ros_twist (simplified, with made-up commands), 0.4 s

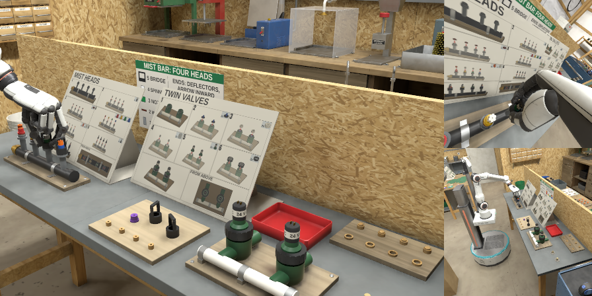R 527 145 111, 1 0 -100, 79 -61 0, 20, tips 21 44 176, 34 84 177, 9 87 177, -15 61 80, -31 59 72. Base. Camera 95 -1225 581, 59 73 -35, 77 -63 0

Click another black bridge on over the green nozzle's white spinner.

twist: {linear: {x: 0.003, y: -0.001, z: 0.028}, angular: {x: 0.00, y: 0.00, z: 0.00}}
gripper: {position: 0.005}
thumb: {thumb_x: -0.001, thumb_y: -0.019, thumb_z: 0.009}
index: {index_x: 0.003, index_y: 0.007, index_z: 0.003}
middle: {middle_x: 0.001, middle_y: 0.009, middle_z: 0.003}
ring: {ring_x: 0.000, ring_y: 0.000, ring_z: 0.000}
little: {little_x: 0.000, little_y: 0.000, little_z: 0.000}
cmd_vel: {linear: {x: 0.000, y: 0.000}, angular: {z: 0.000}}
